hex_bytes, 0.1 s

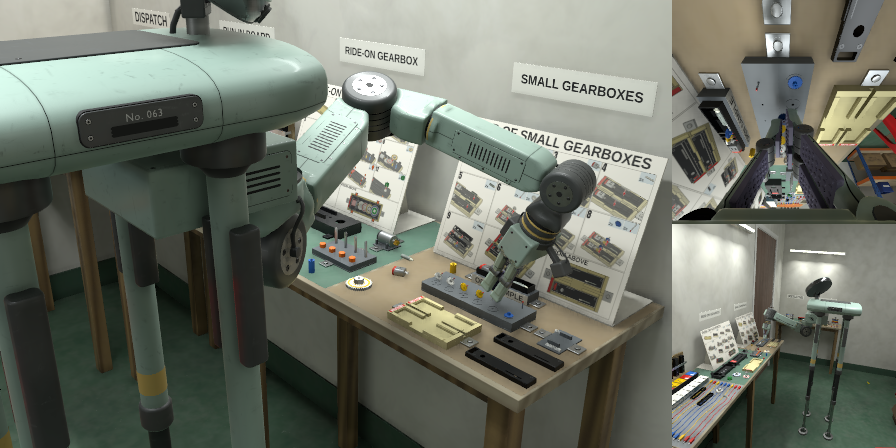R 283 571 1118, -30 88 35, -76 -1 -64, 4. Base. Camera 628, 0 37 93, 100 1 0

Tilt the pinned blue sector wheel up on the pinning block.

8257F28058006D77FCFFF800800800
